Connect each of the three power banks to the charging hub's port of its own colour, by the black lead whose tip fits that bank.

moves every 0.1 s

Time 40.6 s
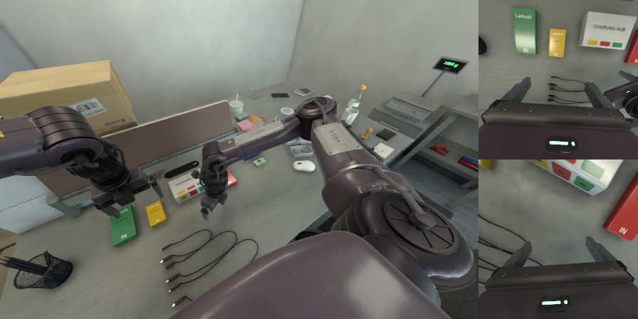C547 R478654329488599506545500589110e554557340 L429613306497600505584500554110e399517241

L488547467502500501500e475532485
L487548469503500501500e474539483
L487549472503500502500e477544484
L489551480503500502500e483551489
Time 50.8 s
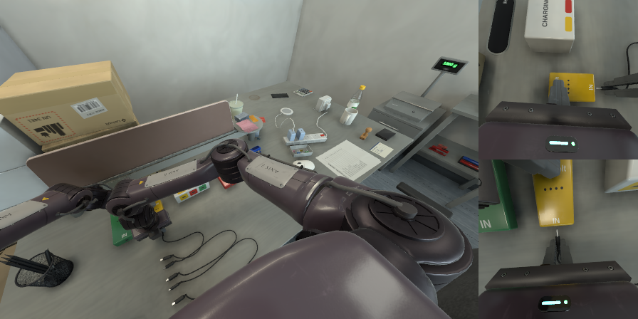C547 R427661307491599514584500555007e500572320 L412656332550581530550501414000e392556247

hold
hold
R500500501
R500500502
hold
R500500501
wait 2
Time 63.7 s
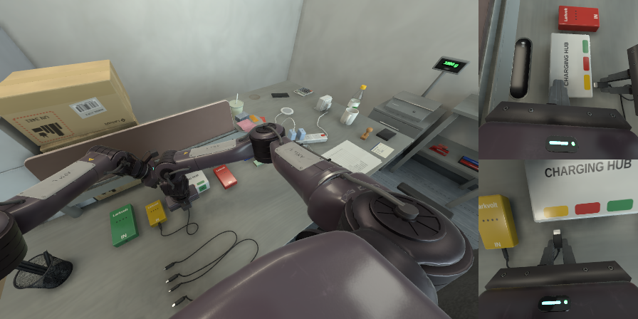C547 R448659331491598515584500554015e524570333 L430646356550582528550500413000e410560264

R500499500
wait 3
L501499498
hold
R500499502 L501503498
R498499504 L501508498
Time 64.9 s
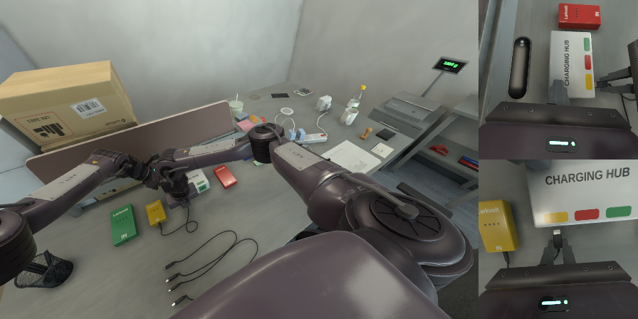C547 R447659333490598515584500555015e523570334 L430649357550581529550501413000e411562265

L500516496
hold
R500500501
hold
hold
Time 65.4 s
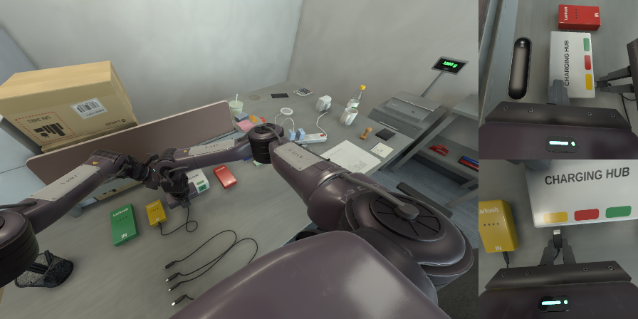C547 R446659334490598515584500554015e523570335 L429649358551581530550501413000e411563266

hold
R500500502
R499500503
hold
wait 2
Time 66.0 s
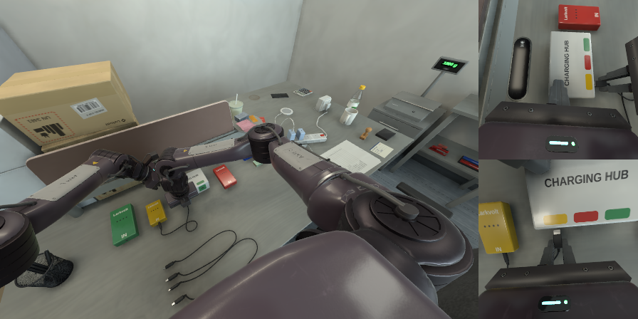C547 R446659335490598515584500554015e522570334 L429649358551581530550501413000e411563266

R499500503
R497500505
R496500506
R496500506
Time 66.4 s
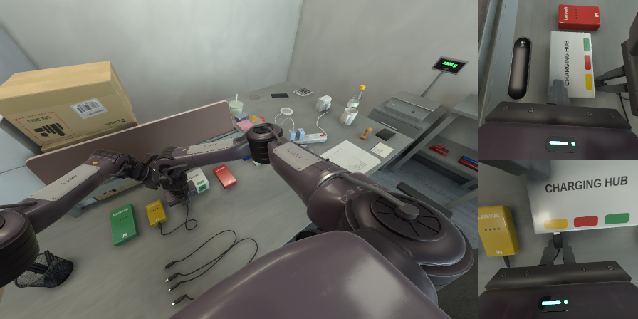C547 R445659336491599514584500555015e522570334 L429649358551581530550501413000e411563266

R496500507 L500517496
R495500508 L501517495
R494500510
R493500511 L502517494
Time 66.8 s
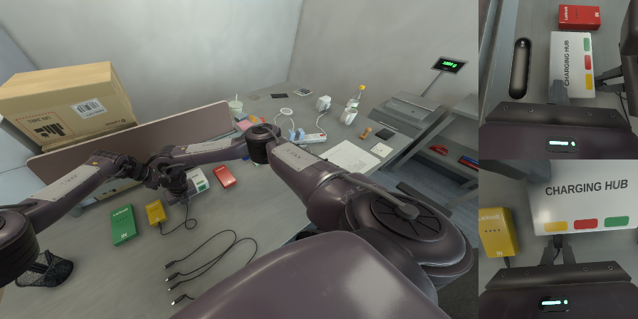C547 R444659337492599513584500555015e520570334 L429649358550581531550502413000e411563266

R492500513
R492500513 L502518493
R493500512
hold
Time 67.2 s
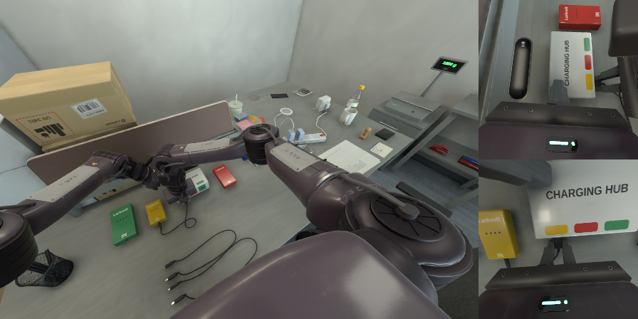C547 R443659338492599512583500555015e519570334 L429649358550581531550503413000e410563266

hold
R497500506501500501500 L502511496498500500500
R499499502500500500510 L501506498500500500500
R500499501 L501505499
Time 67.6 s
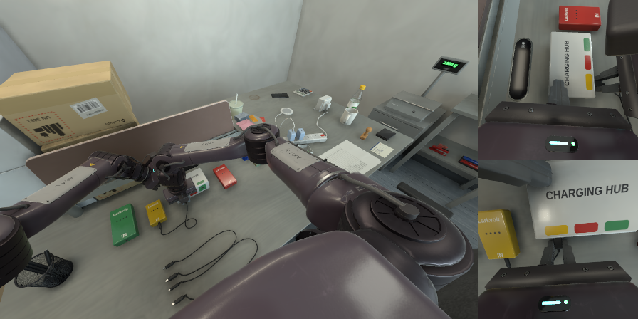C547 R445659337493599511584500555015e520570333 L430649357551580532550503413000e410563264

hold
hold
hold
hold
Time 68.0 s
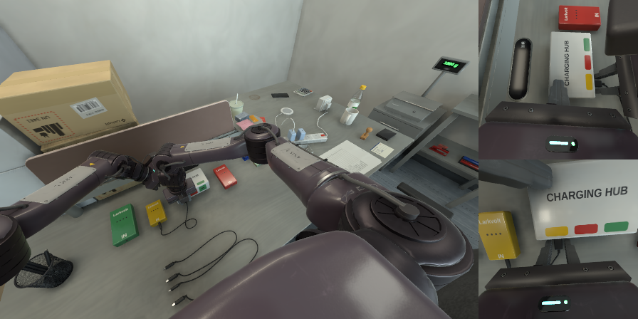C547 R444658337492599512584500555025e520570333 L430649357551580531550502413000e410562264

R501499499500499500500 L500503498
R502490497500492500500 L496492496
R504479494500483501500 L491479491
R506474488500477501500e513481509 L483473479499500501500
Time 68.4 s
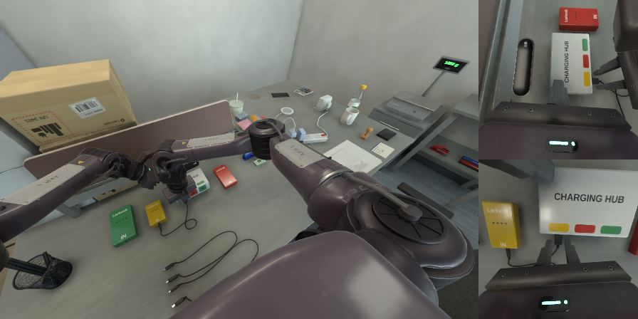C547 R446653335490599510573501569025e524567333 L427643354550581531550502413000e406559260

R510475482501473500500e512474509 L476478467
R513482475500472500500e511479507 L472489461498500500500
R516490471500472500497e515488506 L472499461
R519496469500472501500 L479503469
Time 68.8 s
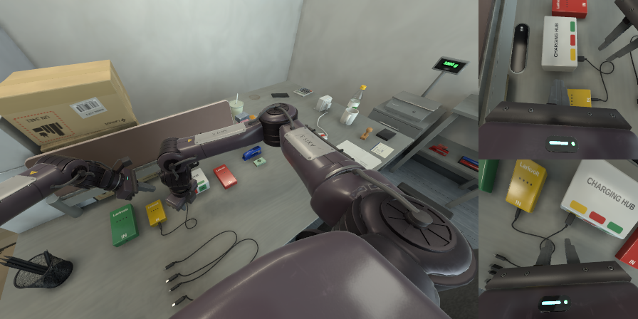C547 R452646325485599506537500593025e530559338 L415640338550582530550501414000e394554247

R520498467500472501500 L487502479499500500500
R521499466500472500500 L495500490
R521499466499472500495 L499500497
R521500466499472500500
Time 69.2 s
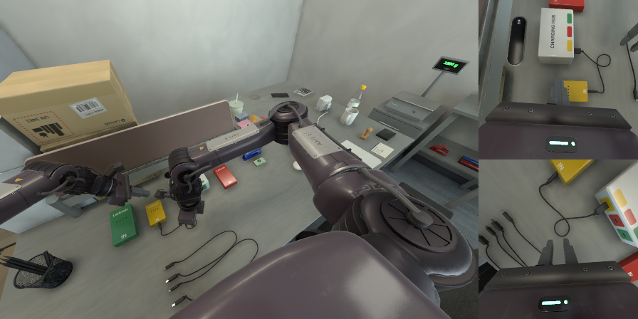C547 R461645310484599499495500600020e536558339 L412640335550582529550500413000e391553243

R521502467500472501500 L501500499
R520506468500472501500e506500501
R518511471500473500500e502501501
R513512478500478500500
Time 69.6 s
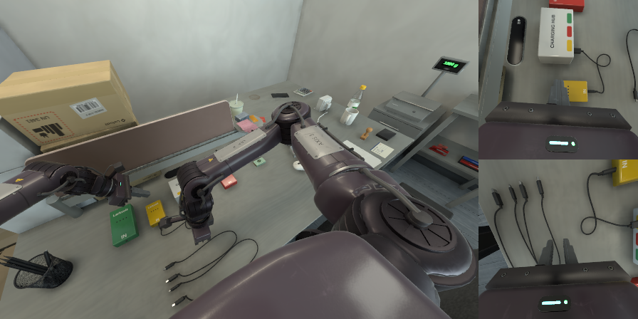C547 R469649297485599492455500589020e539558340 L412640335550582529550500413000e391553243

R509511484500484500500
R505506492500492500500
hold
hold
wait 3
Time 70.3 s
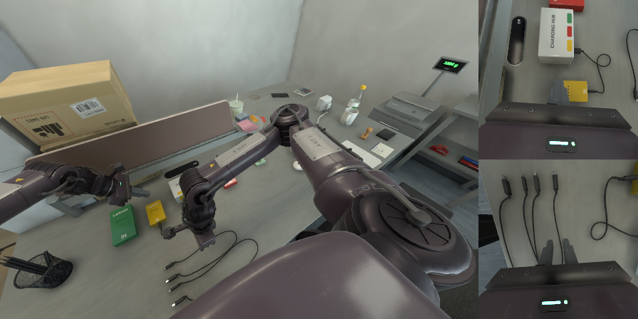C547 R470651294486599491446500584020e538560339 L412640335550582529550500413000e391553243

R501500499
R502500498
hold
hold
hold
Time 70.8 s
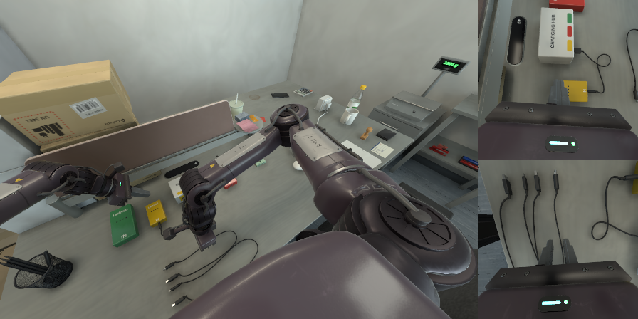C547 R470651294486599491446500584020e538560339 L412640335550582529550500413000e391553243

B500504500
B501515500
B501529500
B501541500
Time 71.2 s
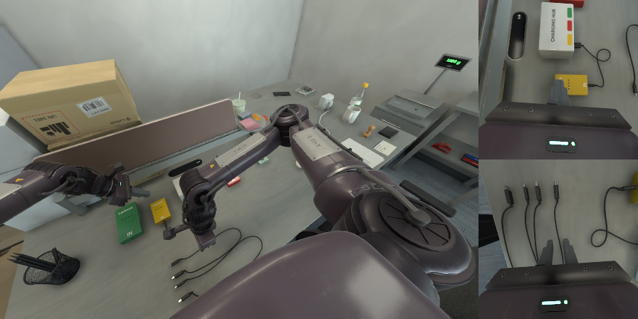C547 R469651293485598491446500584020e538560339 L412640334549582529550500413000e391553243

B502548500
B502549500
B501543500
B501532500
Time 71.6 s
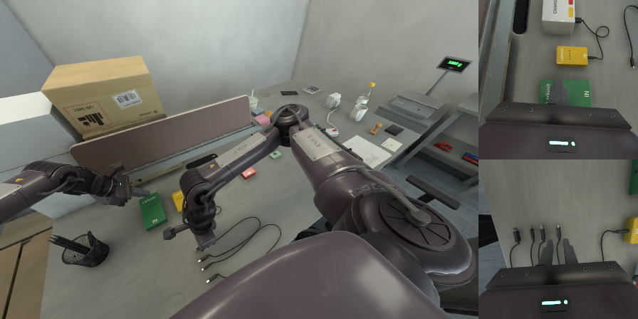C547 R471651294486599491446500584020e541560341 L413641335550582529550500413000e394553245

B501516500
hold
hold
hold
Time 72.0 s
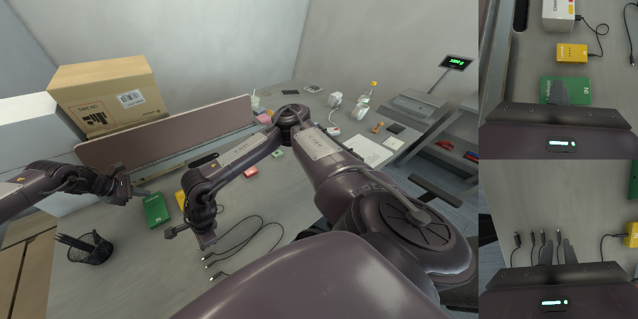C547 R471651294486599491446500584020e538560339 L413640335550582529550500413000e390553243

hold
hold
hold
hold
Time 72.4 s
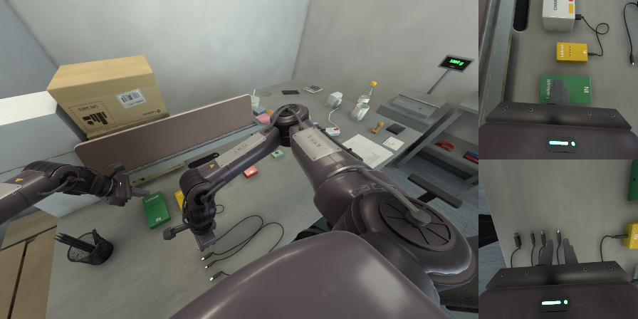C547 R471651294486599491446500584020e539560340 L413641335550582529550500413000e391553243

hold
hold
hold
hold
hold
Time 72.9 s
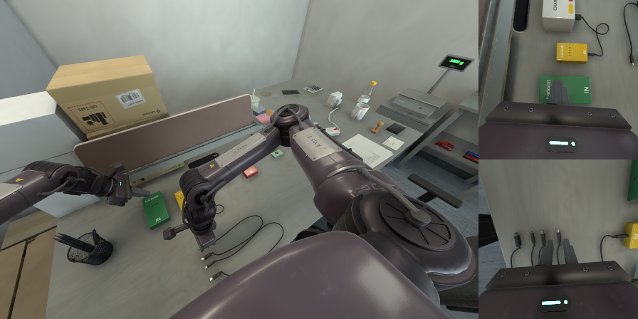C547 R470651294486599491446500584020e538560339 L412640335550582529550500413000e391553243

R500510500
R500520500
R501521500
R500518500
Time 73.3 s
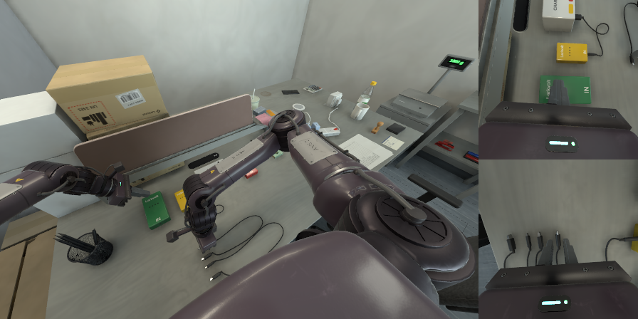C547 R470659294486599491446500584020e538564339 L412640335550582529550500413000e391553243

R501516499
R501513499
R501507500
hold
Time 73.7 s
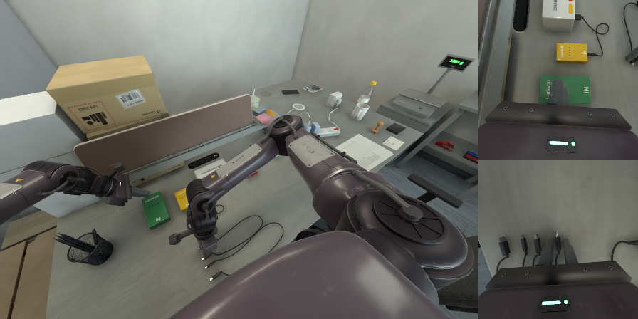C547 R470664294486599491446500584020e537567338 L413640335550582529550500413000e391553243

hold
R500499499500500500480
hold
hold
hold
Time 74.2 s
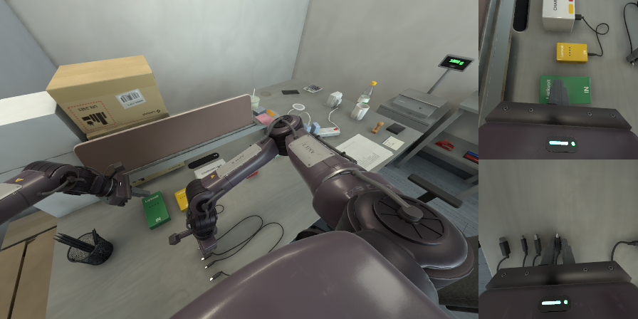C547 R470664294486599491446500584010e537567338 L412640335550582529550500413000e391553243

hold
hold
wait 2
R500490500500509501500
R499480500500518501500
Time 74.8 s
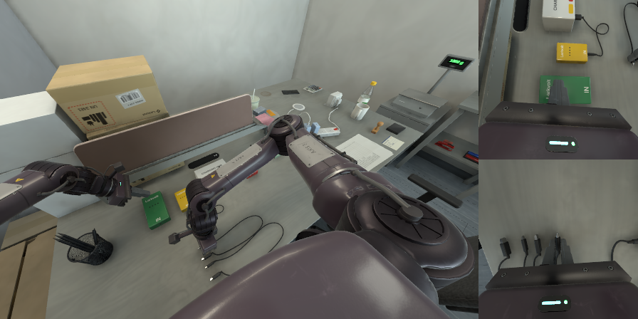C547 R470662294485598492450500587009e538567338 L413640335550582529550500413000e391553243

R494476501500523500500e496492501
R487479502500526499500e487492500
R478486503500528499500
R472494503500529500500
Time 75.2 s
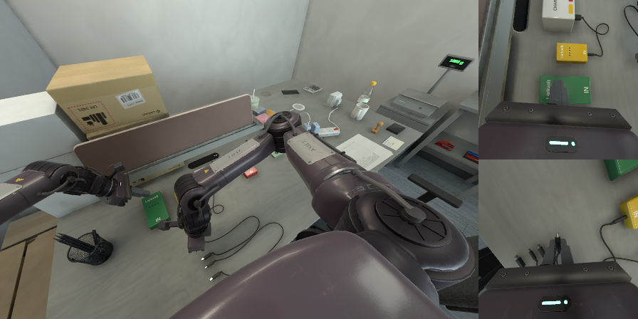C547 R464654295483599498487500599009e533565338 L412640335550582529550500413000e391553243

R468499503500529500500
R465501503500528500500
R464501504500528500500
R466502504501529500500
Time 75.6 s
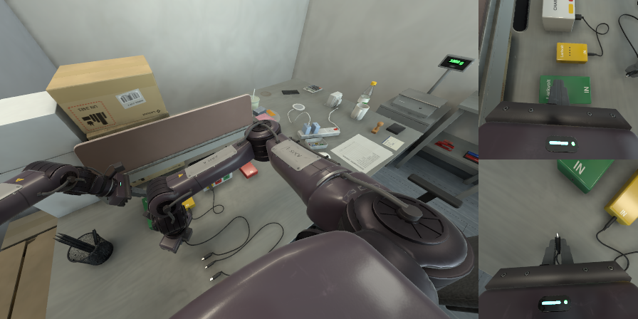C547 R449654297484599505530500595009e520568332 L413641335550582529550500413000e391553243

R466502504501529501500
R468504505500528501500e470504481
R473508509500528500500e473504481
R478512513500527500500 L501501499
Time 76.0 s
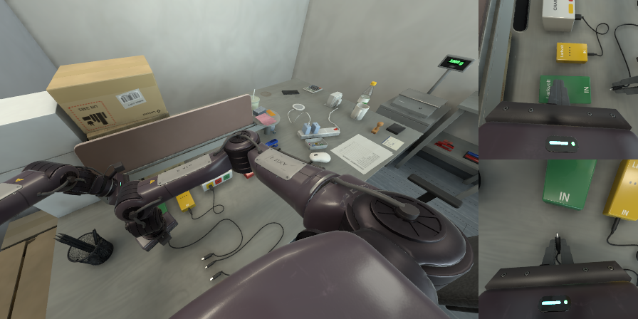C547 R435657300488599511568500573009e507570324 L413640335550582529550500413000e391553243

R485513512500522501500 L501513499
R492510511501515501500 L501525500
R497506508501508501500 L502528500
R498501505 L502523499
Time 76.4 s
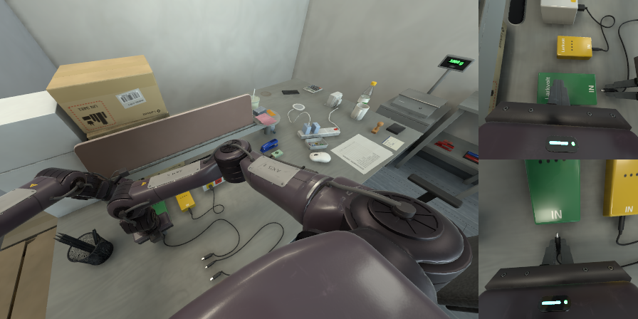C547 R430661304491599514584500554009e503573320 L413649335550582529550500413000e393558245

L502512499
L501503499
hold
hold
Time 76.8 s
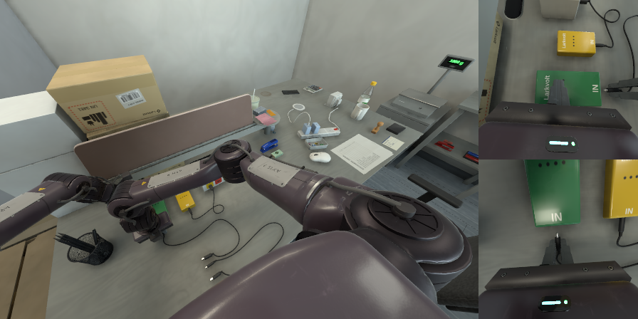C547 R429661305490598515584500554009e502573319 L412653335550582529550500413000e393560246

hold
hold
hold
L502498499
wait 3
R500500503 L500504499
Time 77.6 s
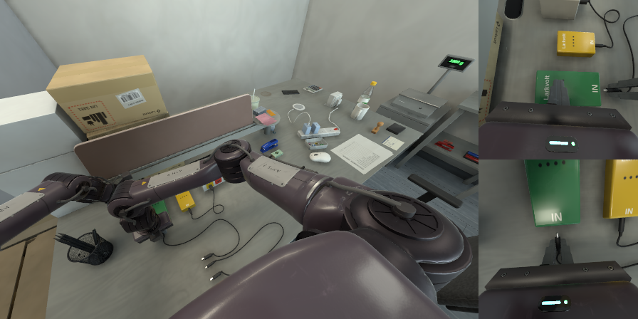C547 R429661305490598515584500554009e502573320 L413653335550582529550500413000e393560246

R500500505499500500500 L500509499
R500499504 L500511498
R500499503 L501510498
L501512498
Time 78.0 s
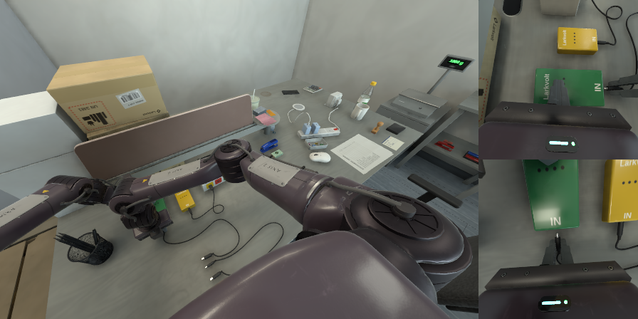C547 R428661307491599514584501554009e502573320 L412656335550581529550501413000e394562247

L501516497
hold
R500501502500500499500 L501517497
hold
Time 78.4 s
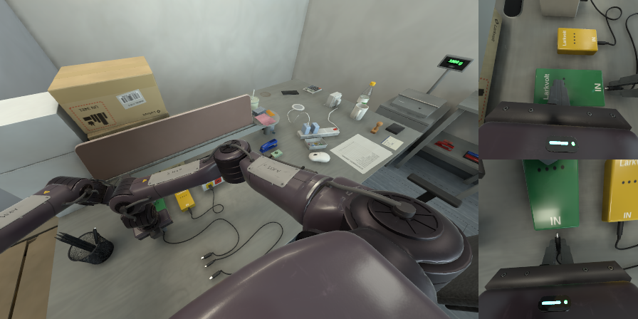C547 R428662308491599514584500554009e501573320 L411656336551581530550501413000e394563248

hold
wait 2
R500499502
hold
R500500502
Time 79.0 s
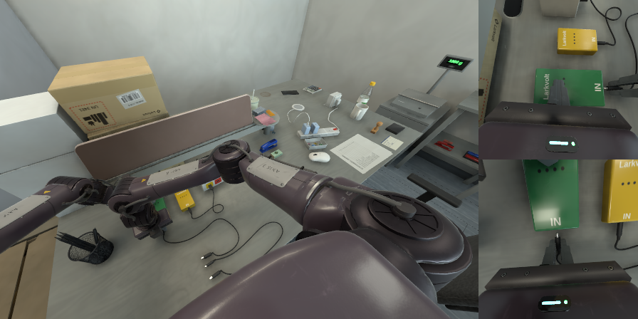C547 R428661308491599514584500554009e501573320 L411656336551580530550501413000e394563248

hold
hold
hold
R499500503500499501500
R498500505
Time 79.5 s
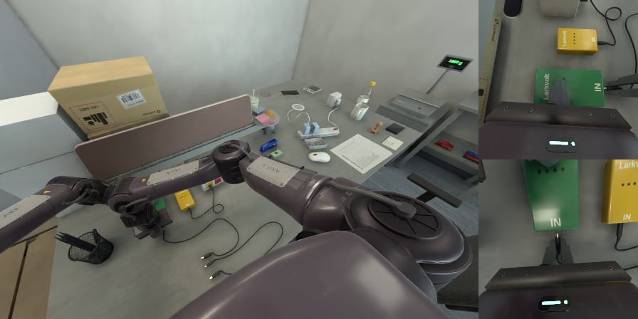C547 R427661309491599514584500555009e501573321 L411656336551580530550501413000e394563248

R497500507
R496500507
R496500506 L502517496
R496500508 L503517494
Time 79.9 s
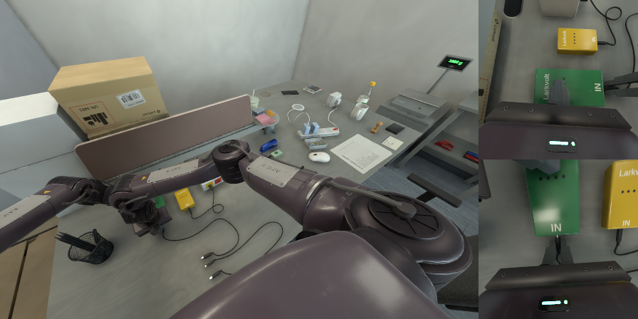C547 R426661310491599513583500555009e500573320 L411656336551581530550501413000e393563248

R495500509 L504518493
R494500511 L505518492
R494500511 L506519490
R494500511 L506519489496500501500
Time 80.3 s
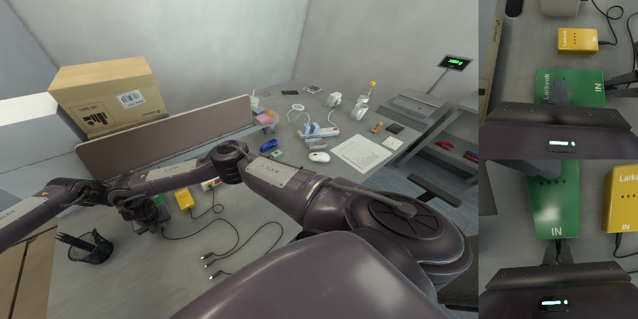C547 R425661312492599512583500556009e499573320 L411656336550581532550503414000e392563247

R494500512 L507519489
R494500511
hold
hold
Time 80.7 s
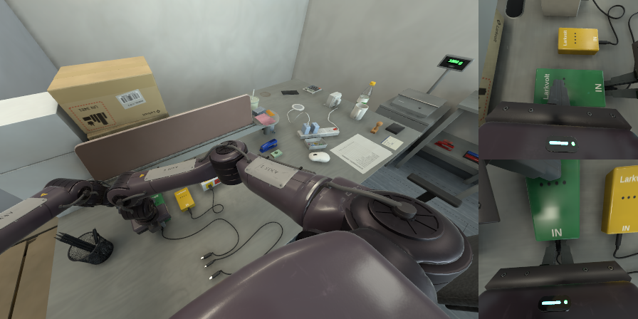C547 R425662312492599512583500556009e499573319 L411656336549581533551504414000e392563246

R498500506501500501500 L504512494497501500500
R500499502500500500511 L503506498499500500500
L502505499
R501499501 L502504499
